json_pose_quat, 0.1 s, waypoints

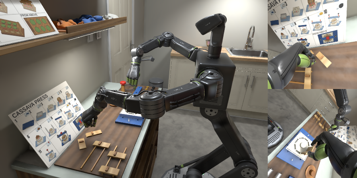R 461 -36 206, 6 -13 -99, -7 99 -13, 13, tips 15 27 124, 15 67 126, 7 43 74, -10 40 66, -21 39 60. L 614 292 95, -4 -22 -97, -93 -36 12, 0, tips 15 -40 125, 17 -53 126, 6 -43 74, -10 -40 66, -22 -39 60. Base. Camera 161 1078 699, 25 -88 -40, -96 -27 0
{"right": {"position": [0.461, -0.036, 0.206], "rotation": [0.029, -0.039, 0.997, -0.065], "gripper": 0.013, "thumb": [0.015, 0.027, 0.124], "index": [0.015, 0.067, 0.126], "middle": [0.007, 0.043, 0.074], "ring": [-0.010, 0.040, 0.066], "little": [-0.021, 0.039, 0.060]}, "left": {"position": [0.614, 0.292, 0.095], "rotation": [0.104, 0.823, -0.556, 0.046], "gripper": 0.000, "thumb": [0.015, -0.040, 0.125], "index": [0.017, -0.053, 0.126], "middle": [0.006, -0.043, 0.074], "ring": [-0.010, -0.040, 0.066], "little": [-0.022, -0.039, 0.060]}, "base": [0.000, 0.000, 0.000]}

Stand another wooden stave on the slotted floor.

{"right": {"position": [0.462, -0.037, 0.206], "gripper": 0.014, "thumb": [0.015, 0.026, 0.124], "index": [0.015, 0.066, 0.126], "ring": [-0.010, 0.039, 0.065]}, "left": {"position": [0.641, 0.331, 0.088], "rotation": [0.035, 0.871, -0.489, 0.018], "gripper": 0.016, "thumb": [0.015, -0.024, 0.125], "index": [0.014, -0.071, 0.126], "little": [-0.021, -0.039, 0.060]}, "base": [0.000, 0.001, -0.001]}
